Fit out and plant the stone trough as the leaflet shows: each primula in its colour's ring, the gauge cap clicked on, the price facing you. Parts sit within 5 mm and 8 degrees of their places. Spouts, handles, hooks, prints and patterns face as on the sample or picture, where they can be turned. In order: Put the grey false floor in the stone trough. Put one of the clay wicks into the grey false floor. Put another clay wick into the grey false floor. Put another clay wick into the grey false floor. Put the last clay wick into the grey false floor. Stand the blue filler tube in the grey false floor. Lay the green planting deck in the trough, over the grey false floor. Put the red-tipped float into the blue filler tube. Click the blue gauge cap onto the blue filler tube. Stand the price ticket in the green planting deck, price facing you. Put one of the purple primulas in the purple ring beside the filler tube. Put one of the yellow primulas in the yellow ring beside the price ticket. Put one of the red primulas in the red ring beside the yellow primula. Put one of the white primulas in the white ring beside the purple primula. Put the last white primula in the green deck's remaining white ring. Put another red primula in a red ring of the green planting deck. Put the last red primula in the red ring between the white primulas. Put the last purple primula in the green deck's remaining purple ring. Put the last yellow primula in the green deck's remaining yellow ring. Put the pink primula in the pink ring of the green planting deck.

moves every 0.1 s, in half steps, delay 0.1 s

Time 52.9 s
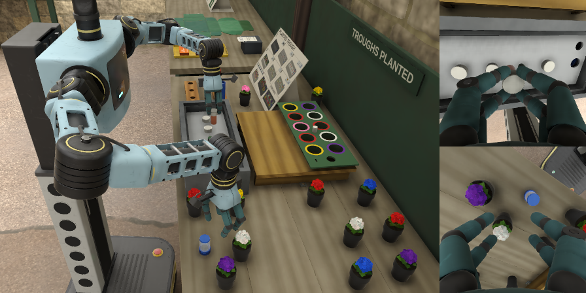C535 R506674415500600500440500580048t519467631i519532631m481532631r481468631e443598376 L501669540505598482512481403007t519512630i519489630m481489631r481511630e456624613

L541514356
L540516357
L540520357
L537526361
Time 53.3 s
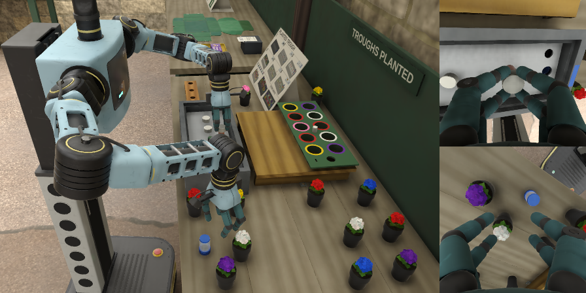C535 R506674415500600500440500580048t519467631i519532631m481532631r481468631e443598376 L508671517505598482512482402007t519512630i519489630m481489631r481511630e472632594

L536530369
L530534390
L522538423
L512532455
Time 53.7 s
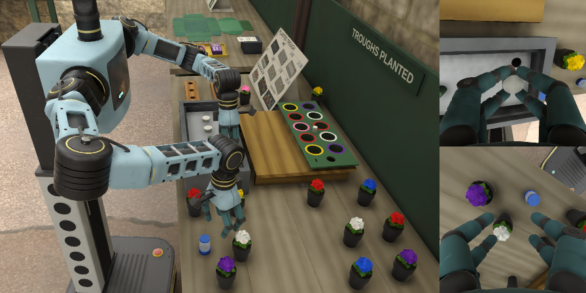C535 R506674415500600500440499580048t519467631i519532631m481532631r481468631e443598376 L513676498505598482512482402007t519512630i519489630m481489631r481511630e480634577

L506520481
L502510494499500497500
hold
L497502501
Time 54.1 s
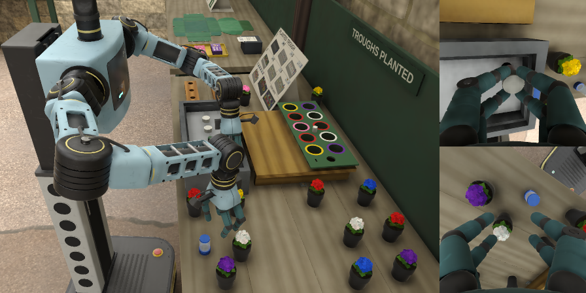C535 R506674415500600500440499580048t519467631i519532631m481532631r481468631e443598376 L514679495506598482512481403007t519512630i519489630m481489631r481511630e480635574

hold
hold
L499506504505500504500
L499516504509500505500
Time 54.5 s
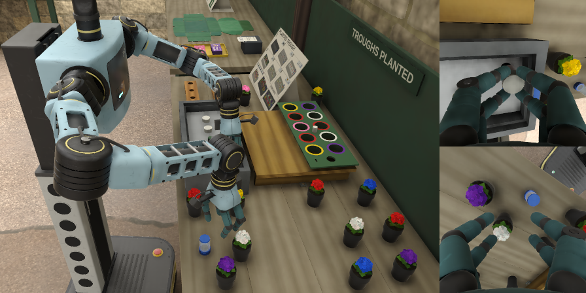C535 R506674415500600500440499580048t519467631i519532631m481532631r481468631e443598376 L514680495506598482512482402007t519512630i519489630m481489631r481511630e480635574

L499528504509500505500
L499536504
L499542504
L497542503
